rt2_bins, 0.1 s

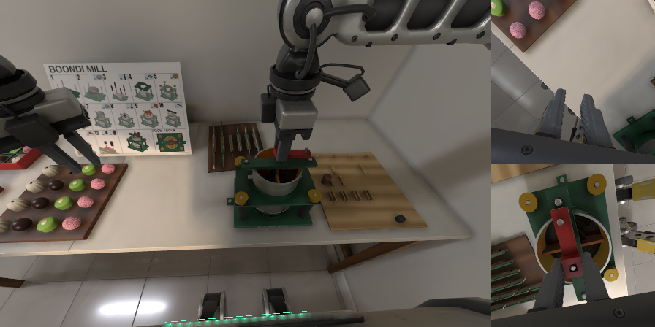R 353 -90 1060, 0 -3 -100, -100 3 0, 21. L 341 290 1061, 1 0 -100, 57 -82 0, 20. Base. Camera 118 -4 1294, 66 -4 -75, -6 -100 0

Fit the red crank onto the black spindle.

0 128 128 126 128 128 128 255 128 128 128 128 128 128 208 128 128 128
